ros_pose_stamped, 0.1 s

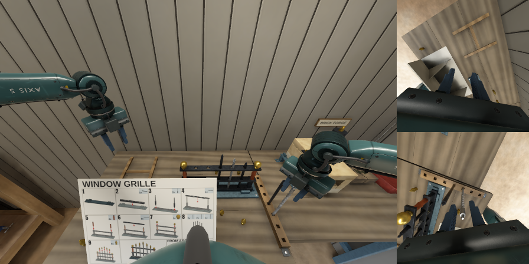R 344 -308 194, 0 1 -100, -83 -56 0, 30. L 471 286 301, 0 0 -100, 78 -63 0, 38. Base. Camera 116 0 620, 80 0 -60, 0 -100 0
right_pose: {position: {x: 0.3435, y: -0.3076, z: 0.1940}, orientation: {x: -0.883, y: 0.470, z: 0.003, w: 0.003}}
right_gripper: {position: 0.0298}
left_pose: {position: {x: 0.4712, y: 0.2856, z: 0.3006}, orientation: {x: -0.902, y: -0.432, z: 0.001, w: 0.001}}
left_gripper: {position: 0.0379}
base: {forward: 0.0000, left: 0.0000, turn_left: 0.000}

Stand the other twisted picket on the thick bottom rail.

right_pose: {position: {x: 0.3425, y: -0.3076, z: 0.1940}, orientation: {x: -0.883, y: 0.470, z: 0.003, w: 0.003}}
right_gripper: {position: 0.0000}
left_pose: {position: {x: 0.4710, y: 0.2856, z: 0.3002}, orientation: {x: -0.902, y: -0.432, z: 0.002, w: 0.002}}
base: {forward: -0.0001, left: 0.0002, turn_left: 0.000}
